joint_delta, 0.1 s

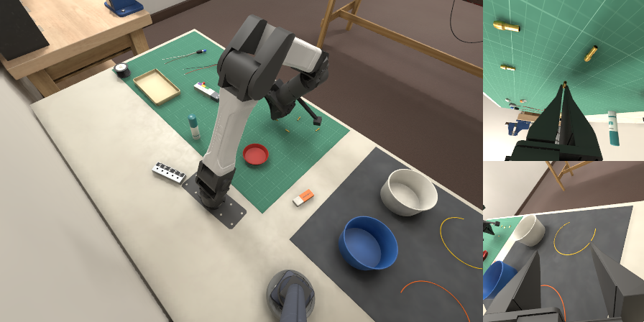R joints -58 -7 148 51 22 100, 302 -360 940, 75 55 -37, 44 -83 -35, 75. L joints 3 24 99 66 125 105, 402 345 847, -10 58 -81, -99 -16 0, 4. Camera -107 47 1453, 41 37 -83, 66 -75 0

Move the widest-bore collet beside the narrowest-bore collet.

L500500519478504505496
